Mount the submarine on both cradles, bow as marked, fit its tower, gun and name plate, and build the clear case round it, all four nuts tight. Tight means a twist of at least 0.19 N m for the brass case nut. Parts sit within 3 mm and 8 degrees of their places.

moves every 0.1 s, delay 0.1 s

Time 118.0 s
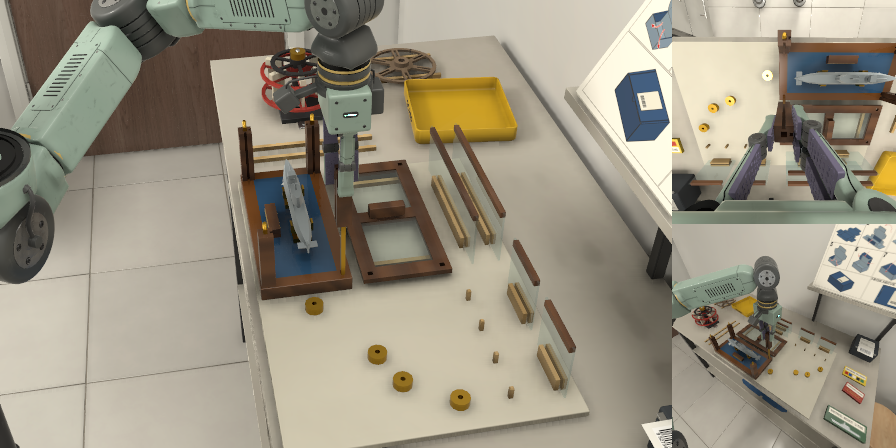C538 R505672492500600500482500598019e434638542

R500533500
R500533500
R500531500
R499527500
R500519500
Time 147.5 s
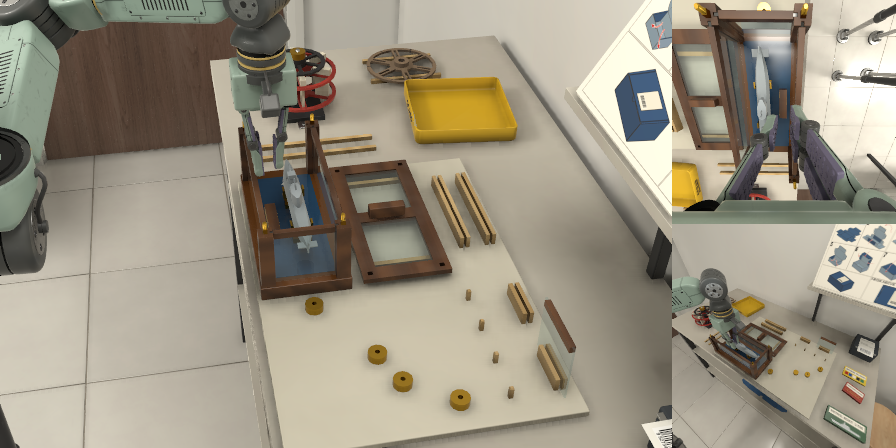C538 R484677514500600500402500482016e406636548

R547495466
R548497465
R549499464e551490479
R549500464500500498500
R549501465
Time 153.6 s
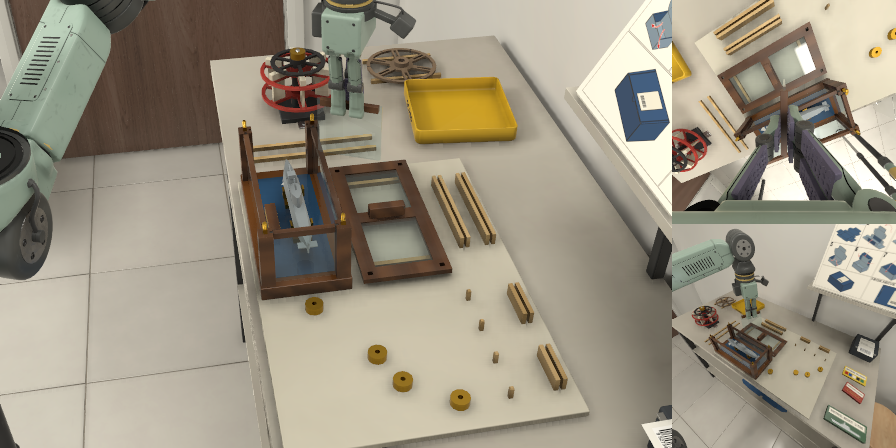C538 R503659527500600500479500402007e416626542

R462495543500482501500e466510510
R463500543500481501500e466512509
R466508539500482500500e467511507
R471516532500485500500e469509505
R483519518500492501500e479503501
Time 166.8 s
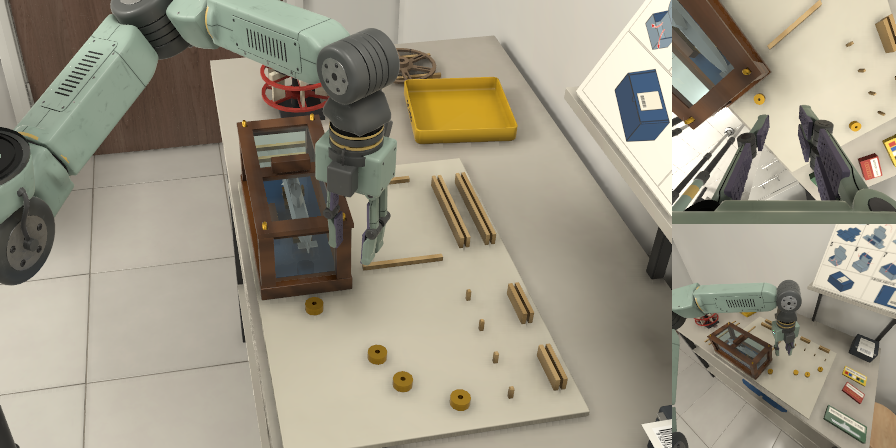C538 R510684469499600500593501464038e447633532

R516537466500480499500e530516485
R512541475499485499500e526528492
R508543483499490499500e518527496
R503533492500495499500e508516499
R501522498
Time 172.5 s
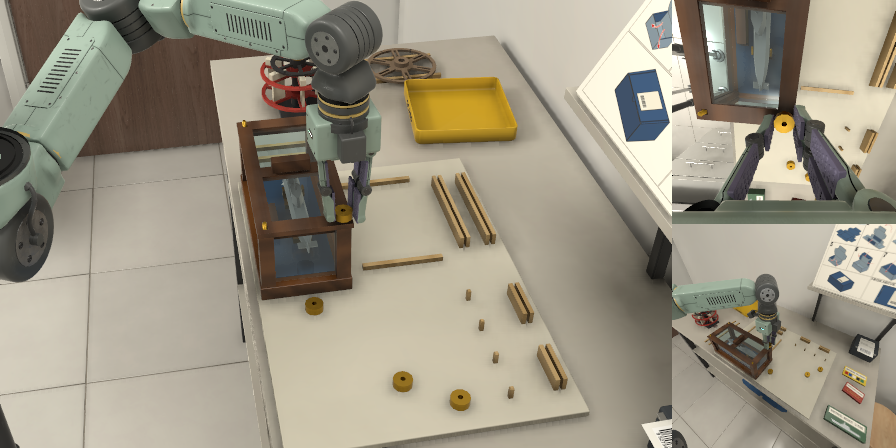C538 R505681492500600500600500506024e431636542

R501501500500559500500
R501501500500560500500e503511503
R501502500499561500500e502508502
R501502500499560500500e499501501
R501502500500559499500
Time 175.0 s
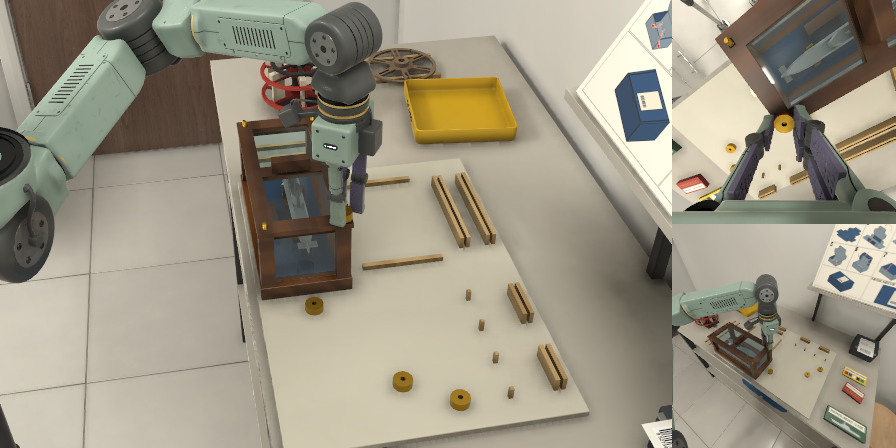C538 R505681492500600500542500591024e435645544

hold
R500500500500489500510
R500500500500476500507
R500500500500461500500
R500500500500448500500e492479496
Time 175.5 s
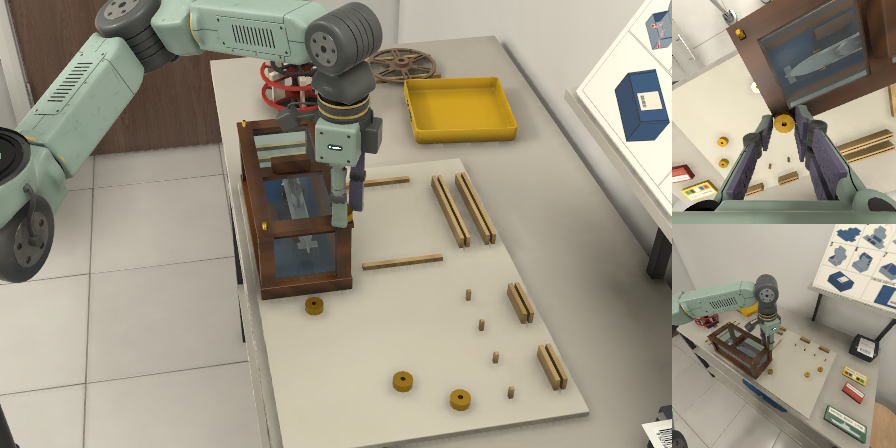C538 R505681492500600500508500600031e434641543

R500500500500443500500
R500500500500441500500
R500500500499441500500e495489497
R500500500499441500500e496494499
R500500501500441500500e499501501
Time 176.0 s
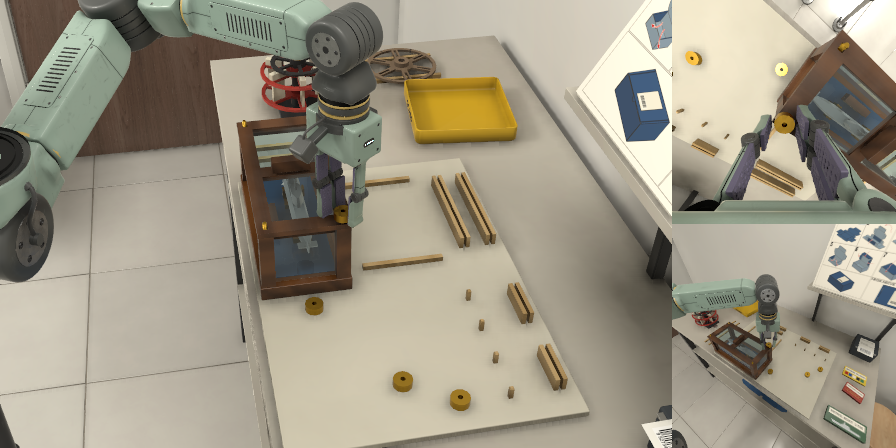C538 R505681492500600500415500552031e430633541

R500500500500440500500e500501500
R500500500500442500500e500501500
R500500500500441500500e501503501
R500500500500441500500e500500500
R500500500500441500500e500499500
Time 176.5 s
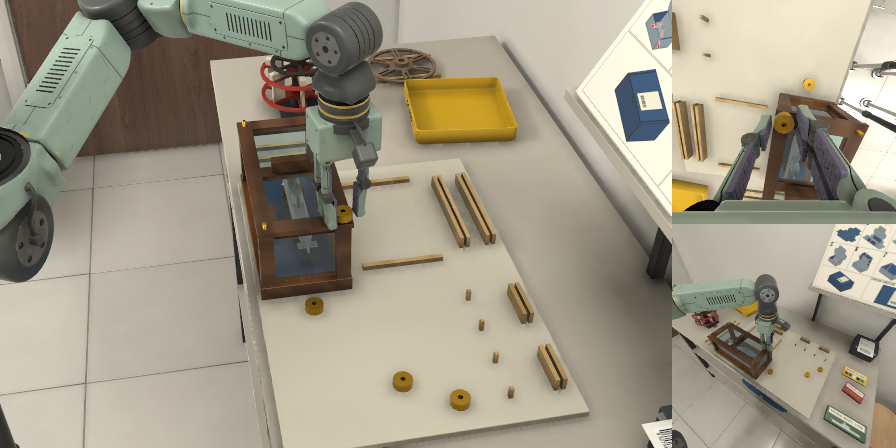C538 R505681492500600500416500446031e430633541

R500500500500441500500e499497499
R500500500500441500500e500500500
R500500500500441500500e500500500
R500500500500442500500e501502501
R500500500500440500500e500502501
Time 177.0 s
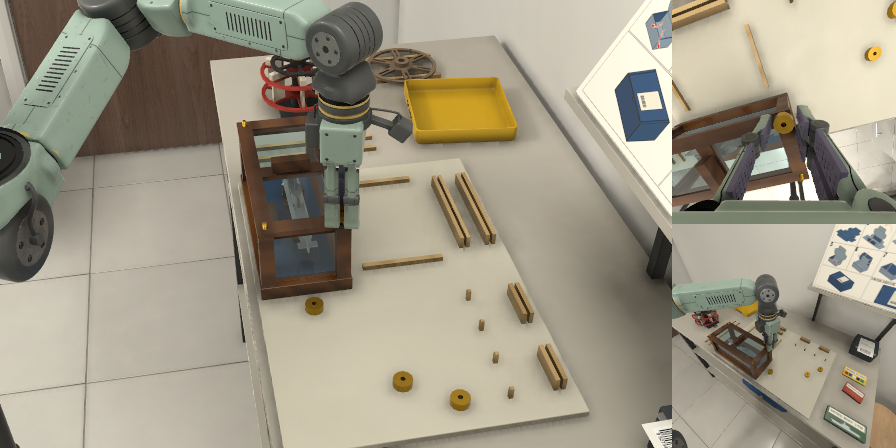C538 R505681492500600500513500401031e430633542

R500500500500442500500e500500500
R500500500500441500500e501502500
R500500500500440500500e499498499
R500500500500441500500e500500500
R500500500500442500500e499497499
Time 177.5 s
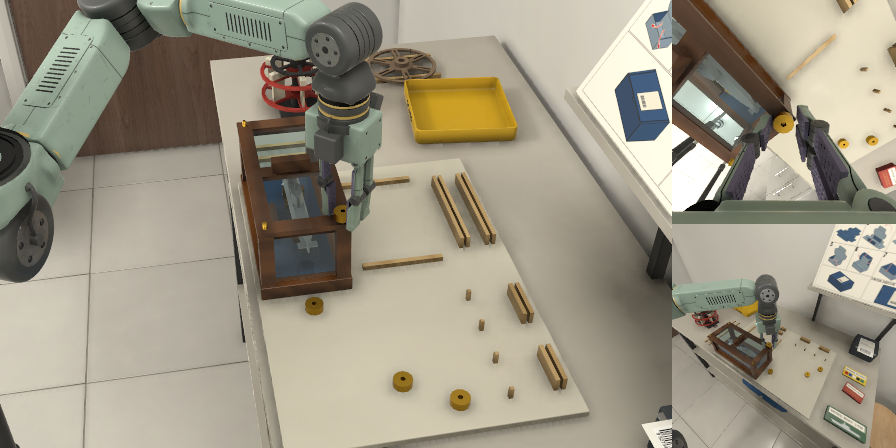C538 R505681492500600500595500468031e430633541

R500500500500441500500e500500500
R500500500500444500500e499496499
R500500500500455500500
R500500500500471500490
R500500500500497500500
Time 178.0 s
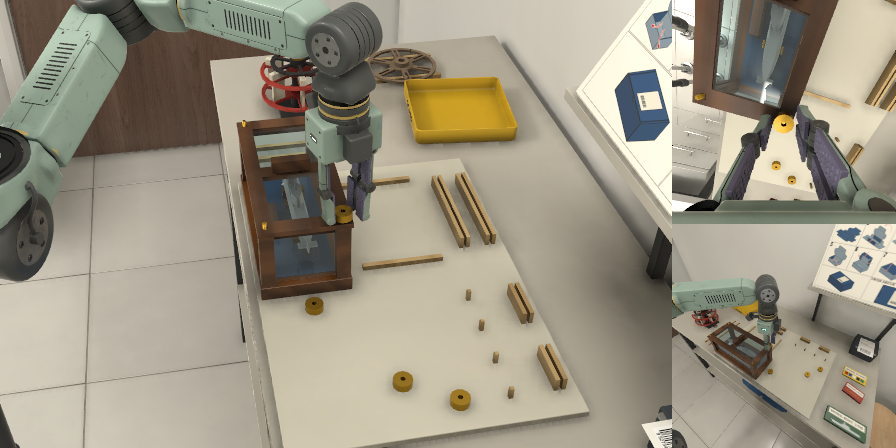C538 R505681492500600500584500554031e429629540

R500500500500522500500
R500500500500541500500e507519506
R500500500500553500500
R501500500500559500500
R501500500500560500500
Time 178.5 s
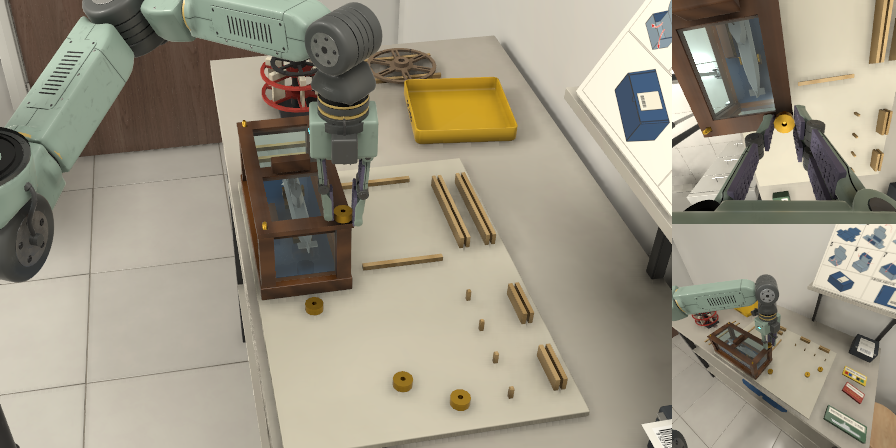C538 R505681492500600500598500481024e432638543

R501500500500560500500e505511502
R501500500500560500500e503507501
R501500500500558500500e500500500
R501500500499559500500e500500500
R500500500500560500500e499498500
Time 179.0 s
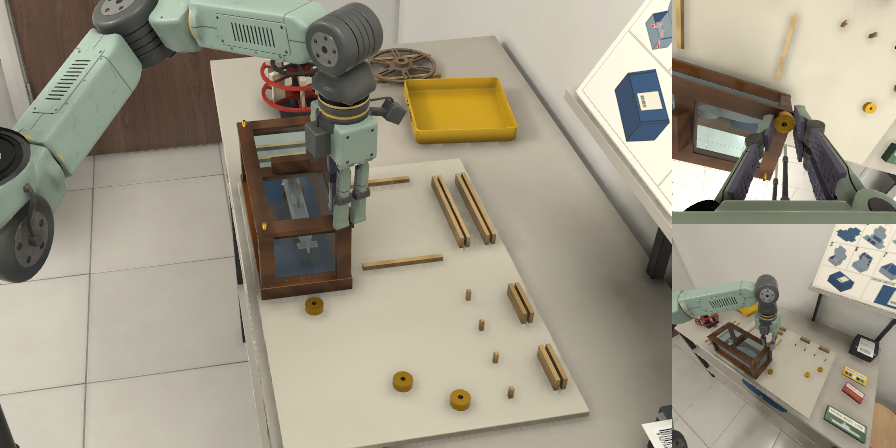C538 R505681493500600500524500403024e434641543

R500500500500558500500e501502500
R500500499500559500500e499499500
R500500499500559500500e500500500
R500500499499558500500e499499500
R500500500499559500500e500502501
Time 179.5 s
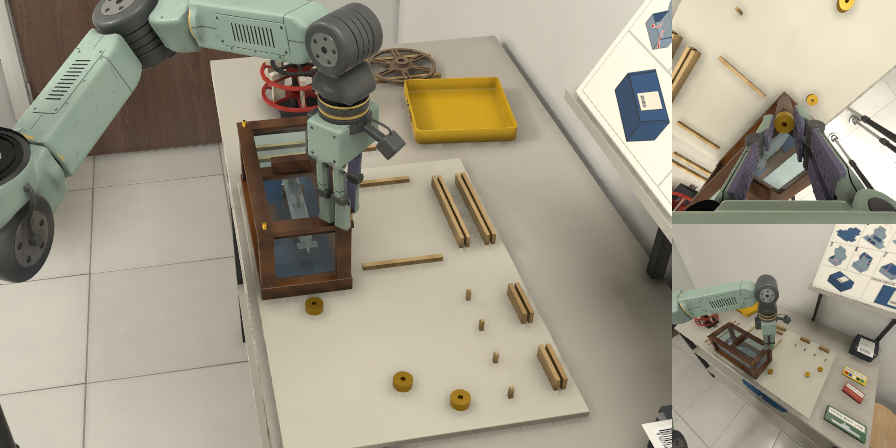C538 R505682493500600500424500435024e433641543

R500500500500559500500e499499500
R500500500500559500500e501501500
R500500500500559500500e500500500
R500500500500559500500e501501500
R500500500500560500500e499497499
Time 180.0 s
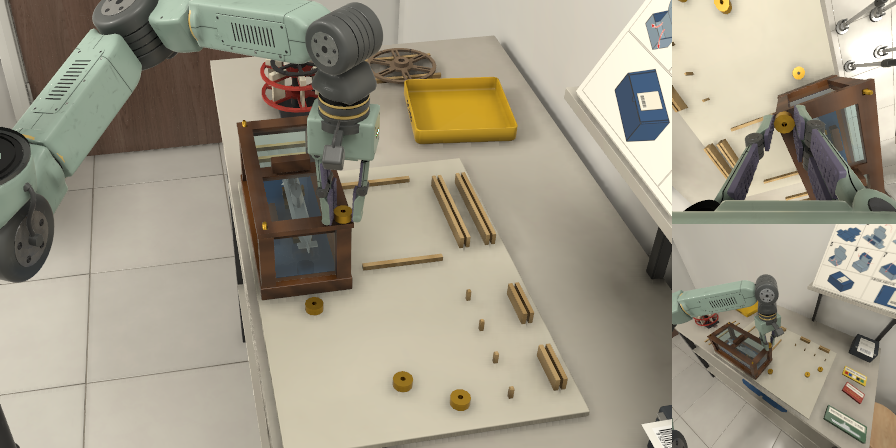C538 R505682492500600500409500541024e434642544

R500500500500558500500e500500500
R500500500500559500500e499499500
R500500500500559500500e501501500
R500500500500560500500e504508501
R500500500500556499500e500502501
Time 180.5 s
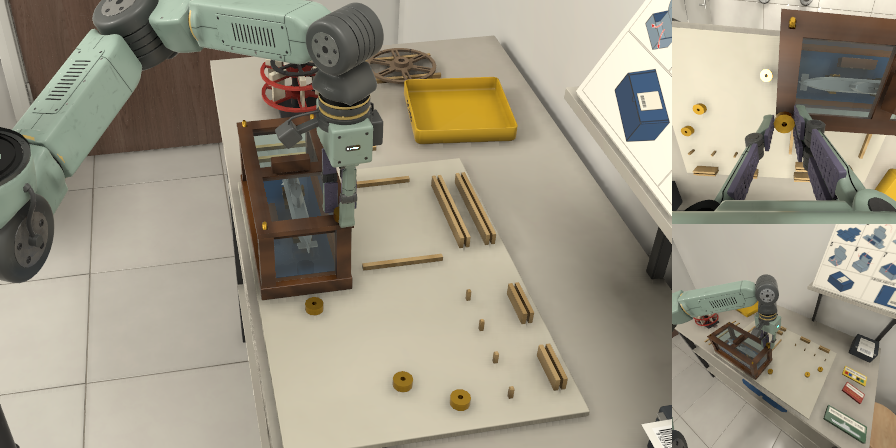C538 R505682492500600500497500600024e434643544

R500500500500547499500
R500500500500536500500
R500500500500519500500e502504500
R500500500500506500500
hold
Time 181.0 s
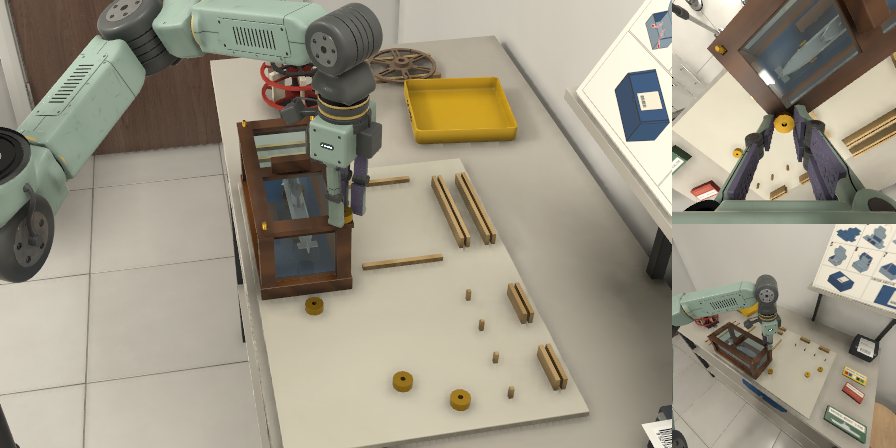C538 R505682492500600500549500587024e434644544

hold
R500500500500486500510
R500500500500471500507
R500500500500457500500
R500500500500446500500e492479496
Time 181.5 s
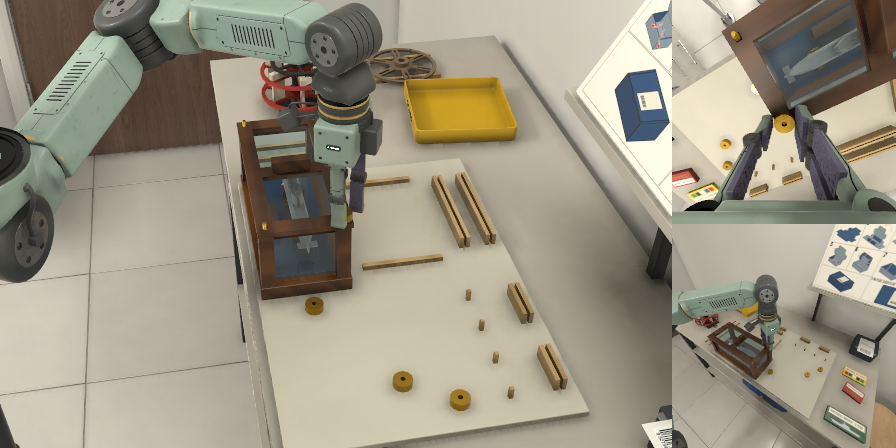C538 R505682492500600500512500599032e433641543

R500500500500441500500
R500500500500441500500
R500500500500442500500e497493498
R500499500500442500500e499498499
R501500500499440500500e499500500
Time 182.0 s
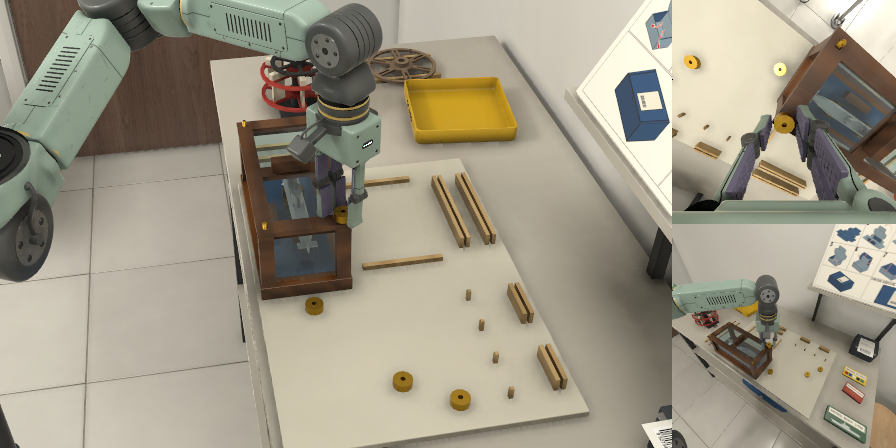C538 R505682492500600500417500555032e430633541

R500500500500440500500e500502501
R500500500500441500500e499499500
R500500500500441500500e500502501
R500500501500441500500e499501501
R500500500500441500500e500502501
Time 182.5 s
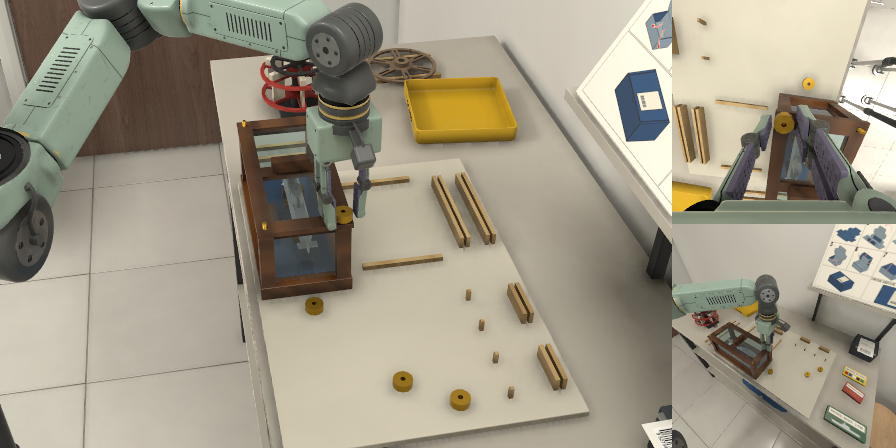C538 R505682492500600500414500448032e430633541

R500500500500441500500e499497499
R500500500500442500500e499499500
R500500500500441500500e500500500
R500500500500441500500e500500500
R500500500500441500500e501503501
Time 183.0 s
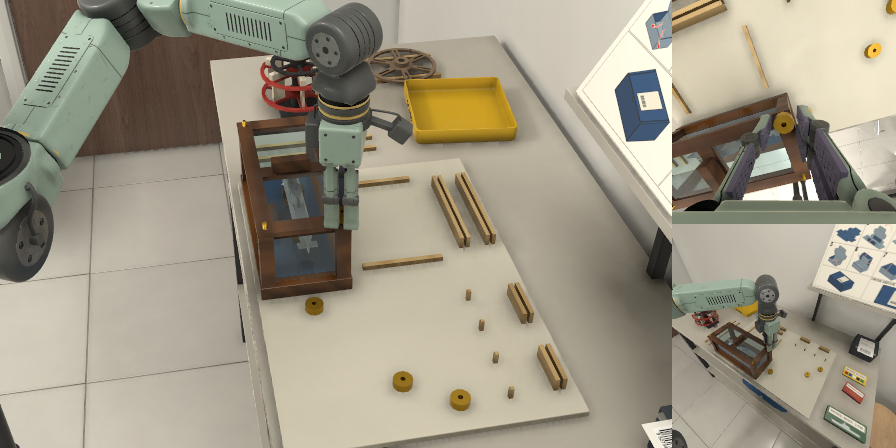C538 R505682492500600500509500400032e430633541

R500500500500440500500e500500500
R500500500500441500500e501502500
R500500500500441500500e499497499
R500500500500441500500e500499500
R500500500500440500500e500499500
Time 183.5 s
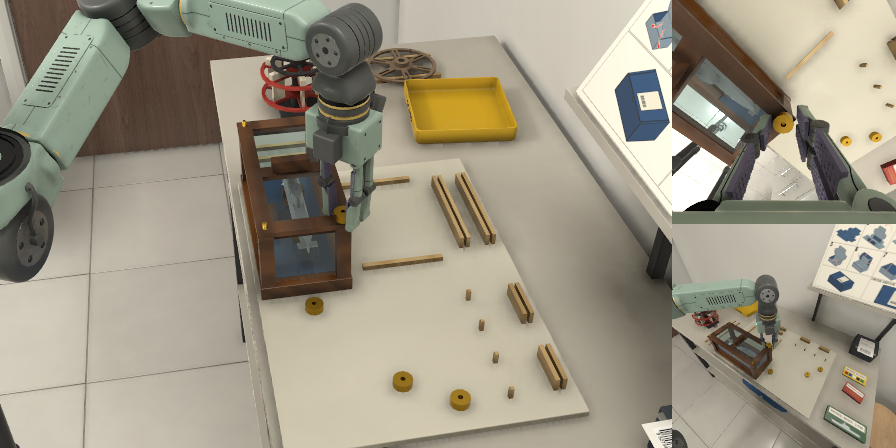C538 R505682492500600500593500464032e430633541

R500501500500440500500e500501500
R500500500500443500500
R500499500500452500500
R500499500500467500490e496489496
R500500500500495500500
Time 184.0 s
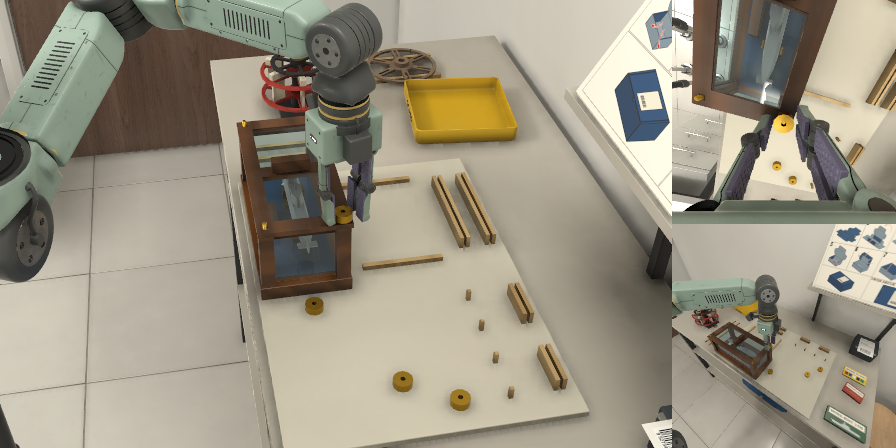C538 R505681492500600501584500554030e428628540

R500501500499521500500
R500501500500542500500
R501501500500554500500
R501501500500559500500
R501501500500560500500e510525506
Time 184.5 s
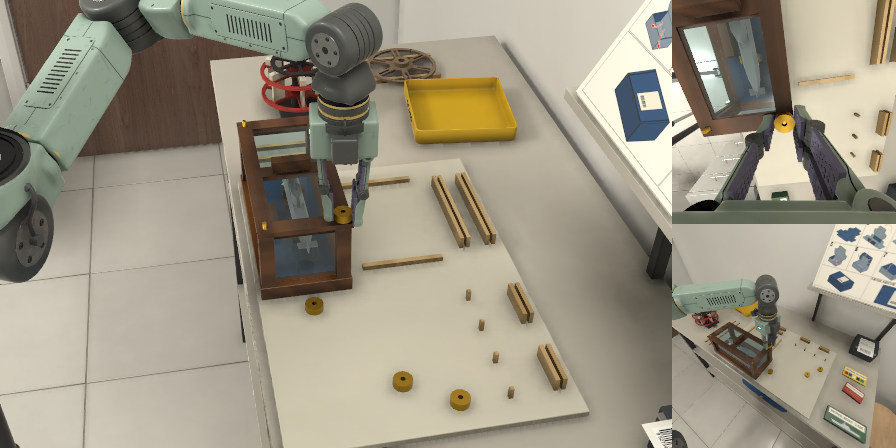C538 R505682492500600500598500482024e431636542

R501501500500560500500
R501501500500559500500e502507502
R501501500499559500500e500502501
R501501500499559500500e499499500
R501501500500560500500e500502501
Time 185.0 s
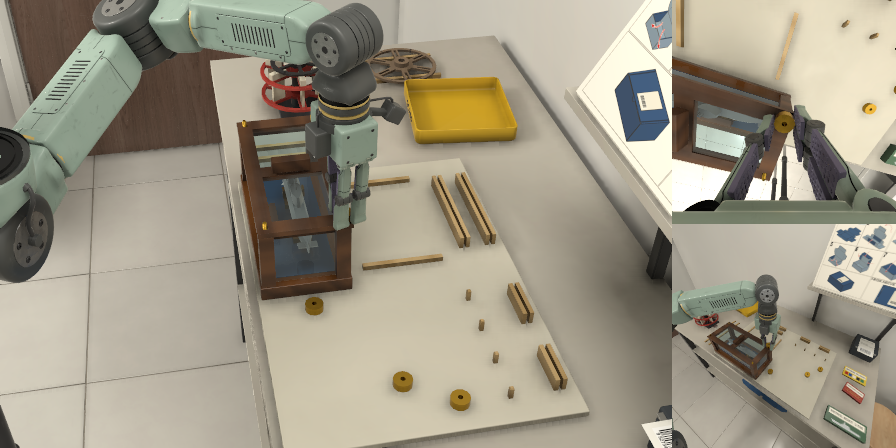C538 R505682493499600500526500403024e434641543

R500501499500560499500e499499500
R500501499500560499500e500501500
R500501499500559500500e499498500
R500501499500558500500e501501500
R500501499500560500500e499499500
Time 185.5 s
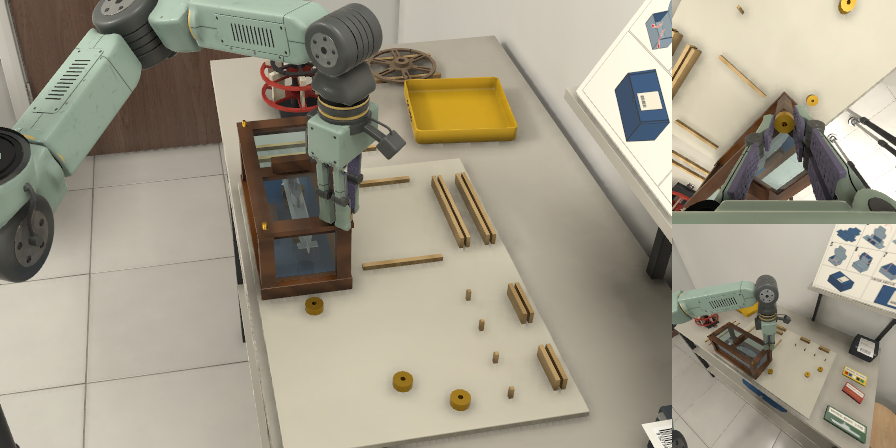C538 R505682493500600500425501434024e433641544

R500501499500560500500e501502500
R500501500500560501500e500499500
R500501500500558501500e501501500
R500501500500559500500e499499500
R500501500500560500500e501502500
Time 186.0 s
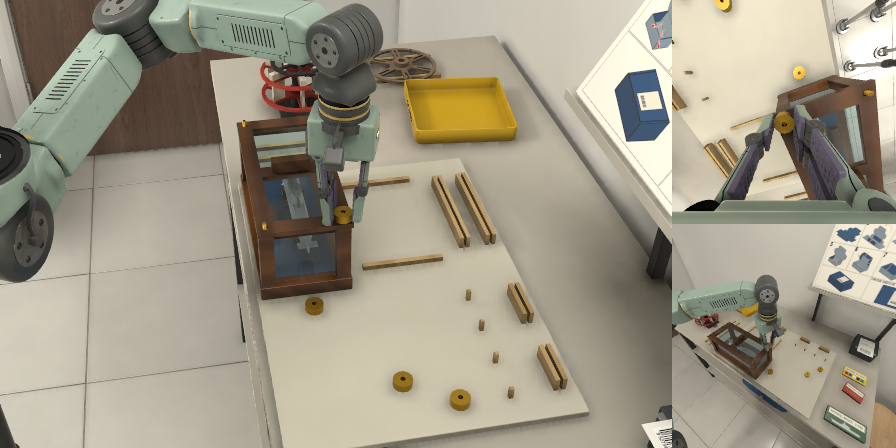C538 R505682492500600500408500540024e433641543

R500501500500559500500e499499500
R500501500500559500500e500501500
R500501500500558500500e499499500
R500501500500560500500
R500501500500557500500e505513502
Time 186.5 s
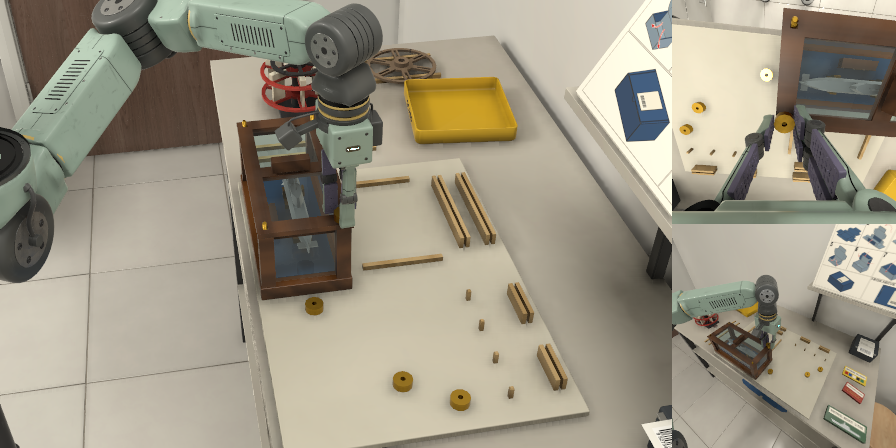C538 R505682492500600500496500600024e434643544

R500501500500547500500
R500501500500535500500
R500501500500519500500
R500501500500507500500
hold
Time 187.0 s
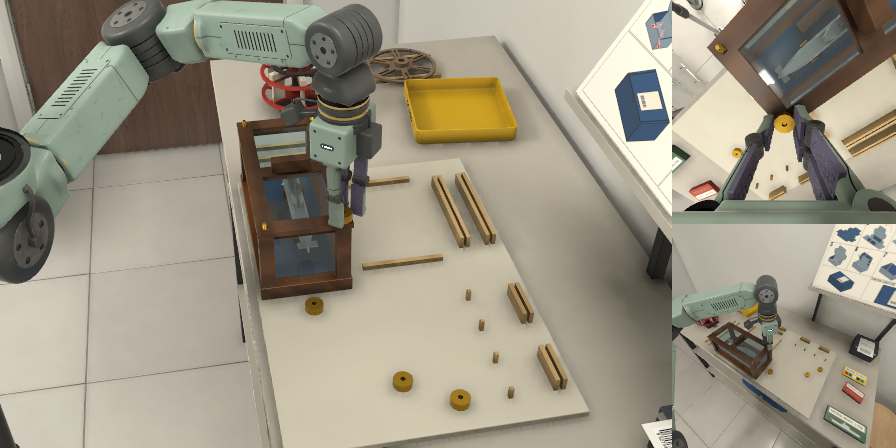C538 R505682492500600500549500587024e436647544

hold
R501500500500486500507
R501500500500471500500
R500500501500457500500
R499500501500447500500
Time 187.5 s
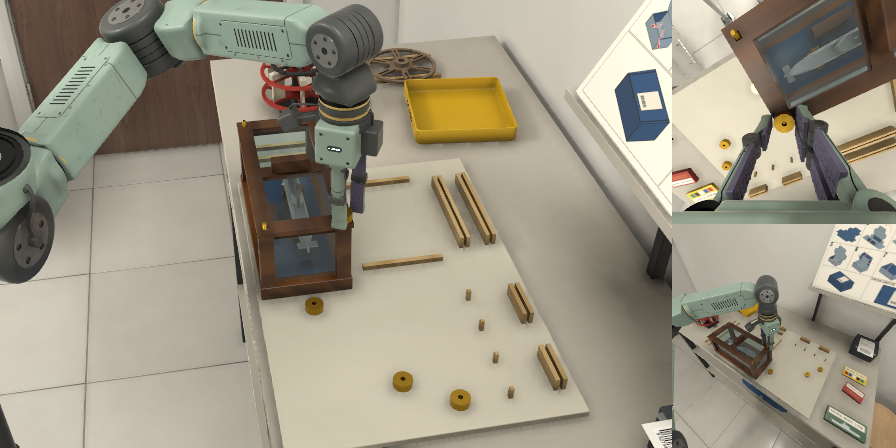C538 R505682492500600500512500599032e434644544

R500500500500442500500
R500500500500441500500e491476495
R500500500500441500500
R500499500500441500500e495487497
R500500500500441500500e497495499
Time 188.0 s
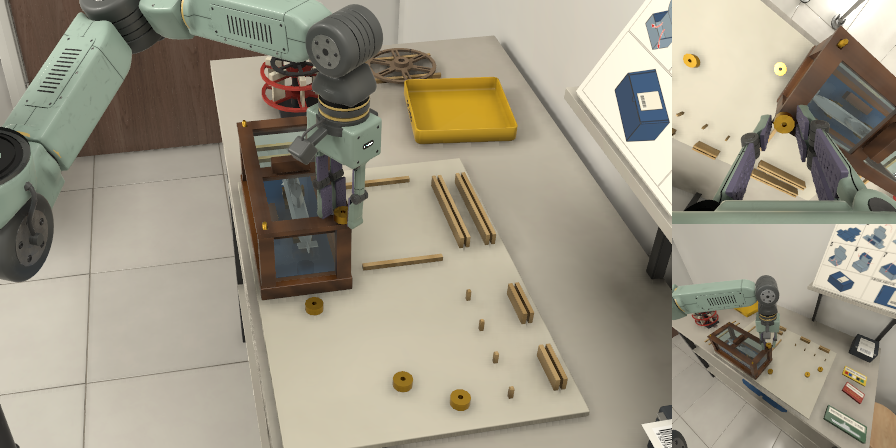C538 R505682492500600500417500555032e430633542

R500500500500440500500e500502501
R500500500500441500500e499500500
R501500500500442499500e500502501
R500500500500442500500e498498500
R500500500500442500500e499499500
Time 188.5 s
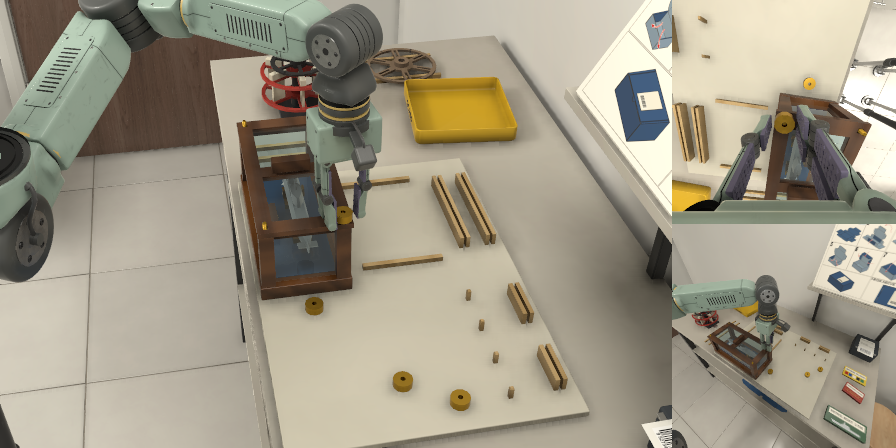C538 R505682492500600500414500449032e430633541

R500500500500441500500e500501500
R500500500500442500500e499499500
R500500500500441500500e500502501
R500500500500440500500e499499500
R500500500500441500500e500502501
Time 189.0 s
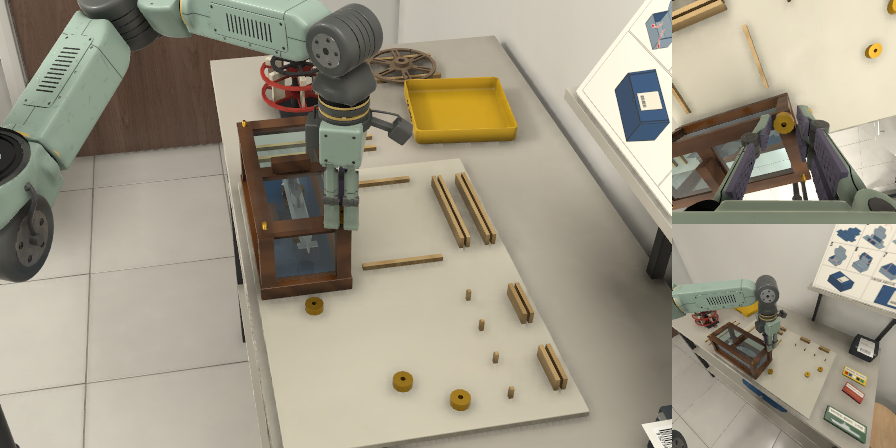C538 R505682492500600500509500400032e430633541

R500500500500441500500e499498500
R500500500500440500500e500500500
R500500500500441500500e500500500
R500500500500442500500e500501500
R500500500500442500500e501502501
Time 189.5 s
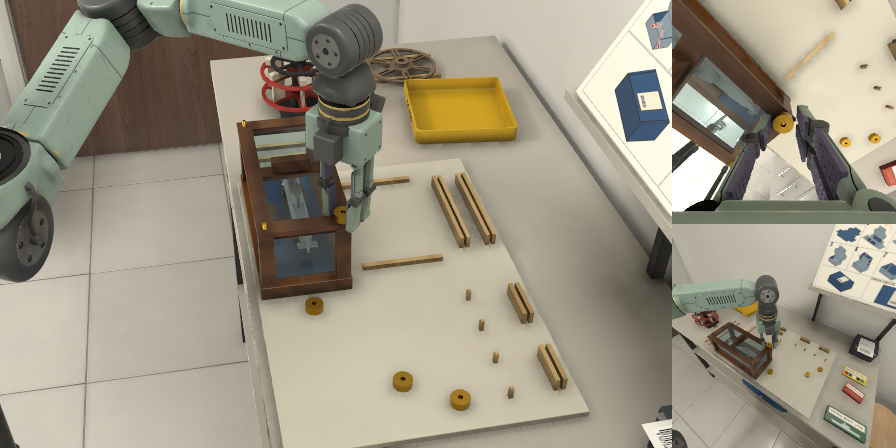C538 R505682492500600500593500464032e430633541

R500500500500440500500e500499500
R500500500500442500500
R500500500500453500500e495487495
R500500500500468500490e501503501
R500500500500494500500
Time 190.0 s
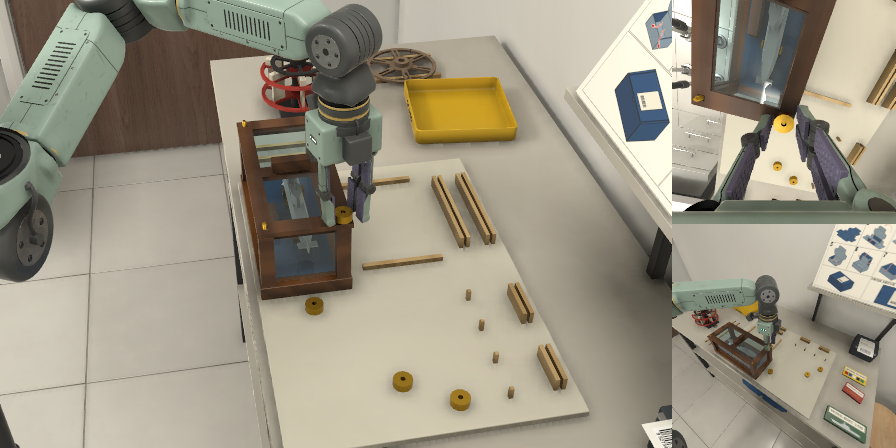C538 R505682492500600500585500553030e429631541

R500500500500521500500e506516505
R500500500500542500500
R501500500500554500500
R501500500500558500500
R501500500500559500500e504512503
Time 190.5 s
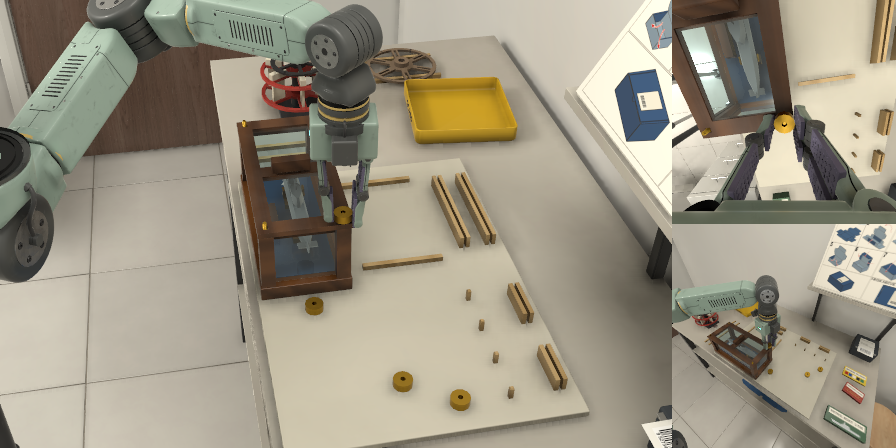C538 R505682492500600500598500481024e433640543

R501500500500560500500e502506501
R501500500500560500500e500500500
R501500500499559500500e500500500
R501500500499559500500e499499500
R501500500500559499500e500501500
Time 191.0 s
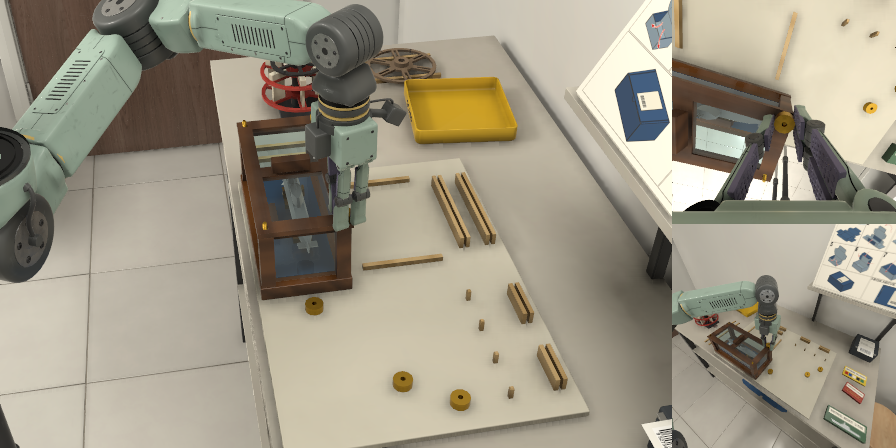C538 R505682493499600500524500403024e433641543

R501500499500558499500e499499500
R500500499500559500500e500500500
R500500499500559500500e500499500
R500500499500560500500e500500500
R500500499500558500500e499499500
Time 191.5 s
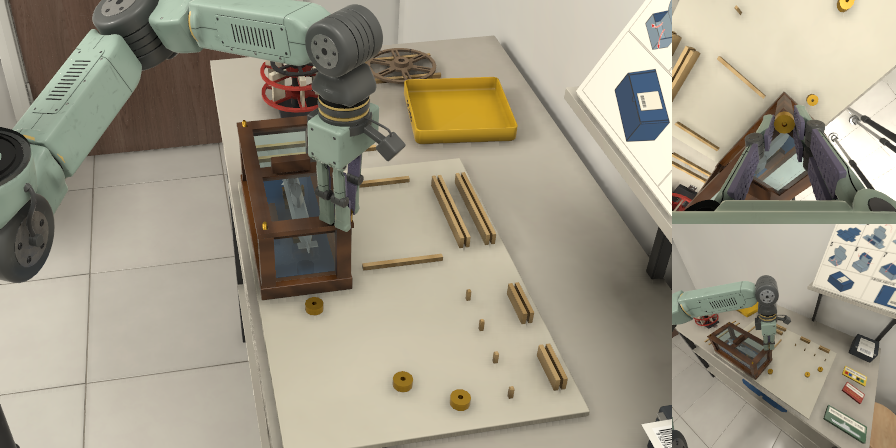C538 R505682493500600500424500436024e433642544

R500500500500559500500e500500500
R500500500500560500500e499498500
R500500500500560500500e501501500
R500500500500559500500e500500500
R500500500500559500500e500500500
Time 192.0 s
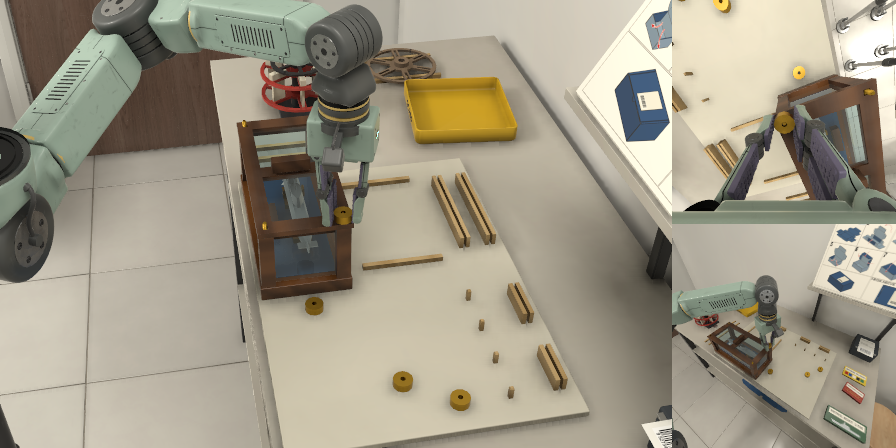C538 R505682492500600500408500540024e433642544

R500500500500559500500e500498499
R500500500500559500500e500500500
R500500500500559500500e500499500
R500500500500559500500e501501500
R500500500500558500500
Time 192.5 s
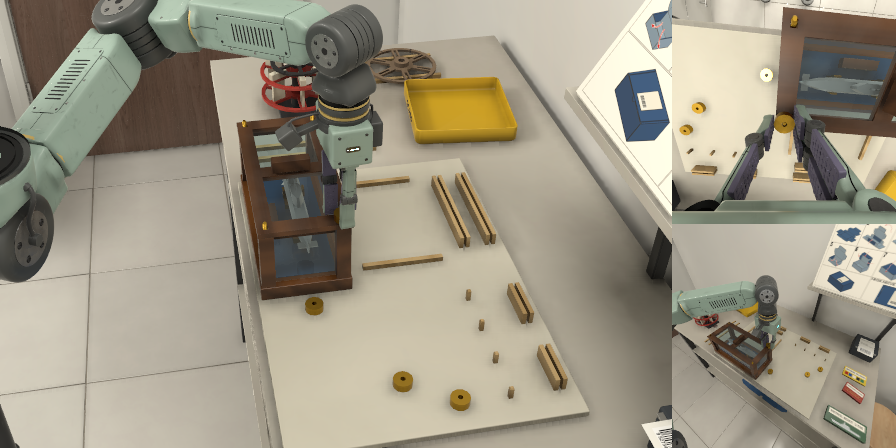C538 R505682492500600500496500600024e433641544

R500500500500548500500
R500500500500535500500
R500500500500519500500
hold
hold
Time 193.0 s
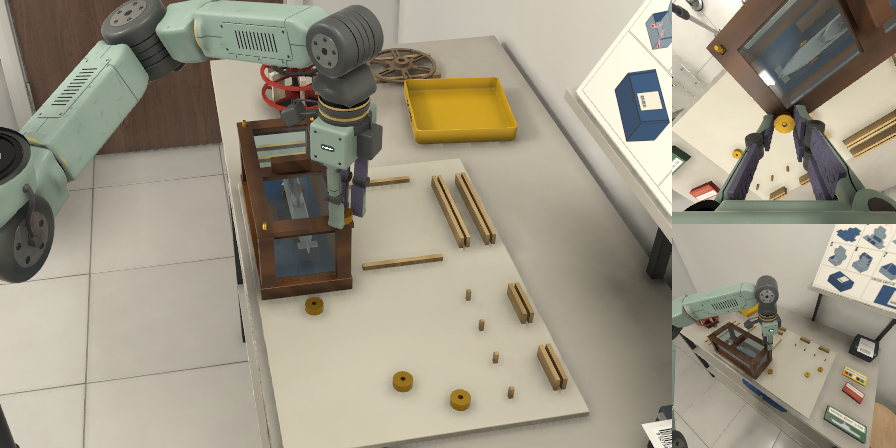C538 R505682492500600500549500587024e436647544

R500500500500491500507
R500500500500480500500
R500500500500464500500e493484498
R500500500500450500500
R500500500500442500500
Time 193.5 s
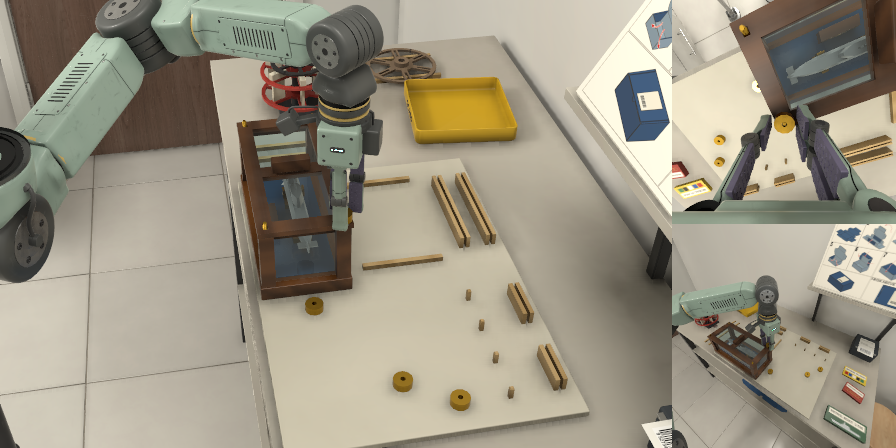C538 R505682492500600500499500600032e433641543

R500500501500441500500
R500500500500441500500
R500500500500440500500e496489497
R500500500500441500500e498495499
R500500500500440500500e499501501
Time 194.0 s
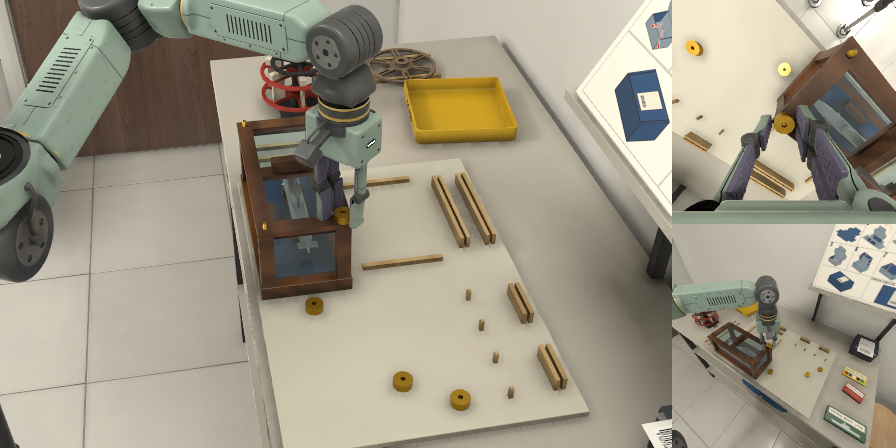C538 R505682492500600500409500542032e430633542

R500500500500441500500e500503501
R500500500500442500500e500501500
R500500500500441500500e499498500
R500500500500440500500e499498500
R500500500500440500500e500502501
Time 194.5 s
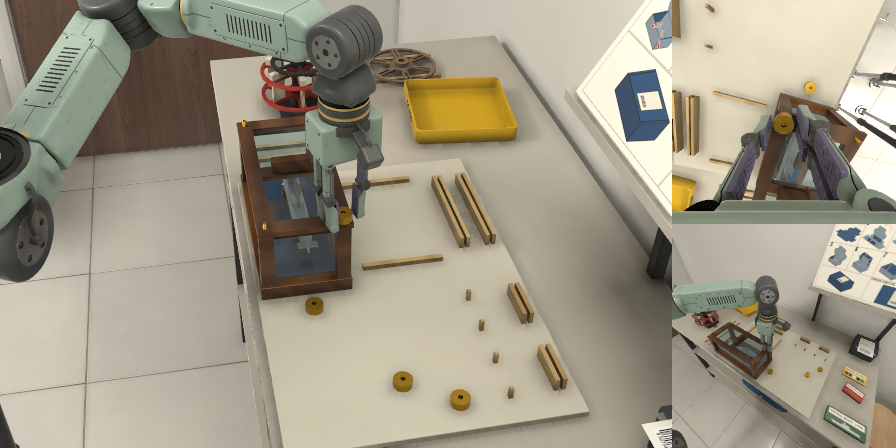C538 R505682492500600500422500437032e430633542

R500500501500441500500e499500500
R500500500500442500500e501502500
R500500500500442500500e499497499
R500500500500441500500e500499500
R500500500500443500500e500498499
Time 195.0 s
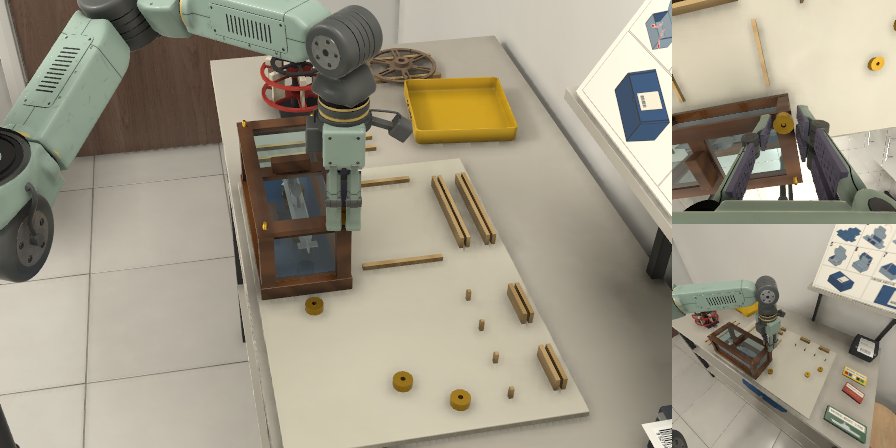C538 R505682492500600500524500403032e430633542

R500500500500458500500e502504501
R500500500500476500490e503507502
R500500500500500500500
R500500500500522500500
R500500500500541500500
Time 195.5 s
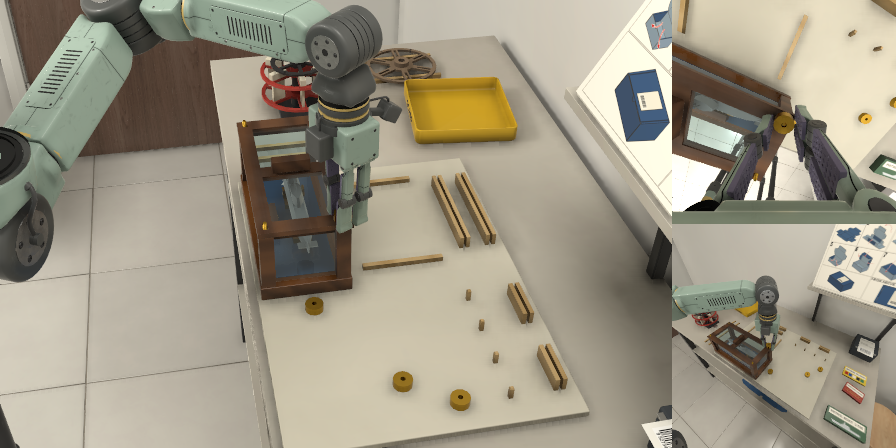C538 R505682493500600500547500412025e431636543

R501500499500553500500
R500500499500559500500e506515503
R500500499500559500500e502506501
R500500499500560500500e500501500
R500500499500559500500e500500500
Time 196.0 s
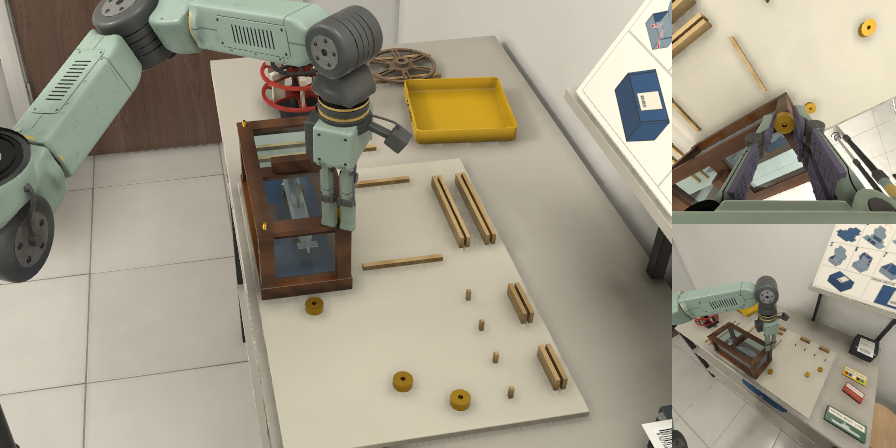C538 R505682493500600500445500416024e433642544

R500500499500559500500e500500500
R500500500500557500500e499499500
R500500500500547500500
R500500500500534500500
R500500500500519500500
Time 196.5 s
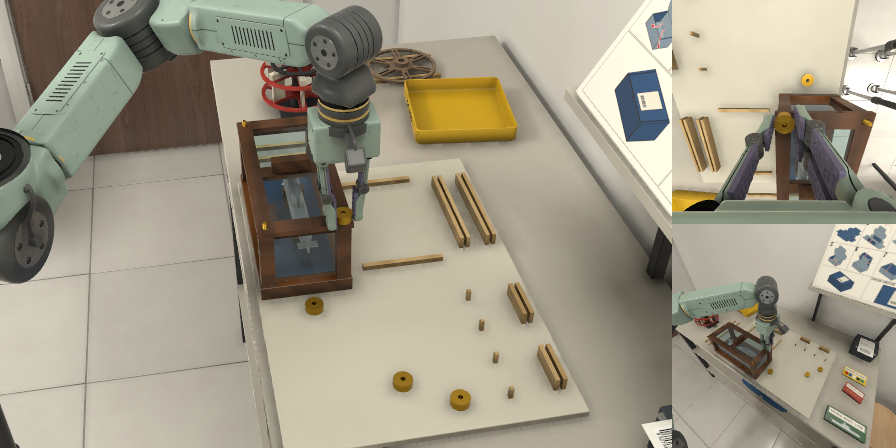C538 R505682492500600500400500494024e434644544

hold
hold
R500500500500501500490e498494499
R500500500500503500490e496488498
R500500500500510500490e496489498
